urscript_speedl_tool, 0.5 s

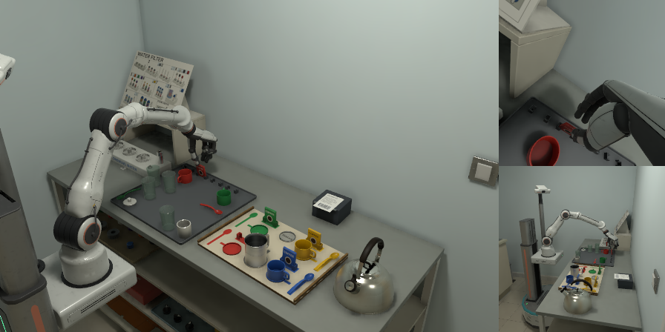R -229 1016 1914, -1 100 0, 66 1 75, 23, tips 21 45 177, 33 89 178, 9 88 177, -14 57 94, -31 56 84. Base. Camera 1113, 0 48 88, 100 1 0

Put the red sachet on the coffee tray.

speedl(in_tool([0.002, -0.008, 0.059, 0.00, 0.00, 0.03]), a=5)
rq_move(213)
set_thumb([0.000, 0.000, 0.000])
set_index([0.000, 0.000, 0.000])
set_middle([0.000, 0.000, 0.000])
set_ring([0.000, 0.000, 0.000])
set_little([0.000, 0.000, 0.000])
set_base([0.000, 0.000, 0.000])
